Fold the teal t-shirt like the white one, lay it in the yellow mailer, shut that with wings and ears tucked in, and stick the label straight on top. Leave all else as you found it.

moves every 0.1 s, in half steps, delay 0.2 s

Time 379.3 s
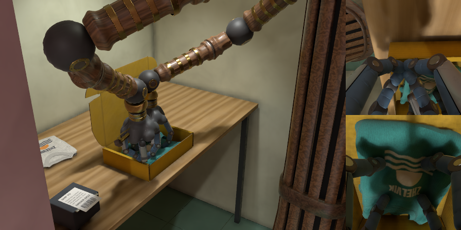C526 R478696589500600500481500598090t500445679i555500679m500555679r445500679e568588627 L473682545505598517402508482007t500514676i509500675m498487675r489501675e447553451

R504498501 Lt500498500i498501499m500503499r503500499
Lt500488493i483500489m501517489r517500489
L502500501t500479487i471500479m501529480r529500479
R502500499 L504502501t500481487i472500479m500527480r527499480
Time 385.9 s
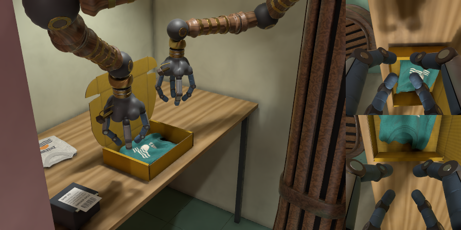C526 R503653614496600502481497598055t500462679i537500679m500537678r463500679e599580657 L461658535502599512402504482040t500530679i530500679m499470679r470500679e443528443

R534492534t500503501i498500501m500498501r502500501 L484486491
R531494531t500501502e529490514 L484486491
R527496528502500501500t500503500i498500501m500498501r502500501e523488513 L486486492498500501500
R524498527i497500499m500497499r504500499e522492510 L488490492
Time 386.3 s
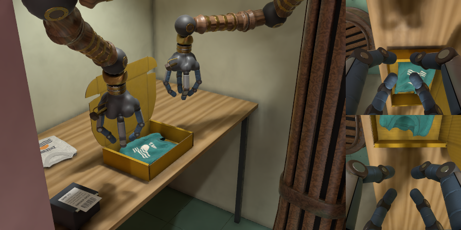C526 R510651622496600502481497598047t500466679i533500678m500533678r468500678e609579660 L457655533501599511402503482040t500530679i530500679m499470679r470500679e443524442

R518498517t500509496i487500494m500487494r514500494e515496506 L493492494
R511498507t500501500i499500500m500499500r501500500
Rt500503499i495500498m500495498r505500498
Rt500508496i487500494m500488494r513500494
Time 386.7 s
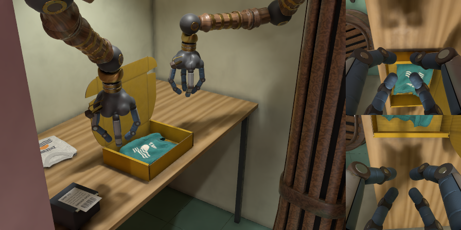C526 R514650627495600503481496598034t500472677i526500676m500526676r475500676e615577663 L454653531501599510402503482040t500530679i530500679m499470679r470500679e443520442

Rt500499501i502500501m500502501r499500501
Rt500504499i494500498m500495498r506500498
Rt500494504i511500506m500511506r488500506
L504498501
